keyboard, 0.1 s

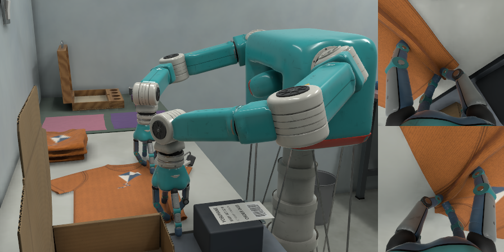R -125 470 1196, 0 100 -2, -97 0 -25, 0, tips 0 -3 124, 76 0 122, 0 10 123, -76 0 122. L -41 470 862, -1 100 0, 97 1 25, 0, tips 0 6 123, 77 0 121, 0 -8 123, -76 0 122. Base. Camera 484, 0 28 96, 100 0 0

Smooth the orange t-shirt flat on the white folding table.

R> r2 L> r2
